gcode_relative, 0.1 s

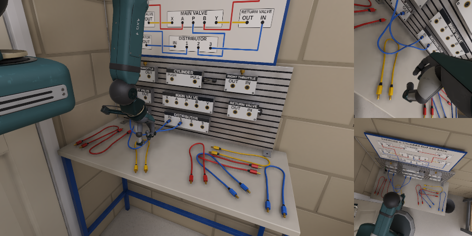R 425 -18 104, -7 -10 -99, 99 7 -8, 13, tips 18 27 106, 17 67 108, 6 44 74. Camera -61 -391 466, 82 42 -39, 47 -88 2

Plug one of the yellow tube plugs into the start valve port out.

G91 G1 X-2.0 Y-0.8 Z-2.6 A1.8 B-0.8 C-3.4 S13.6
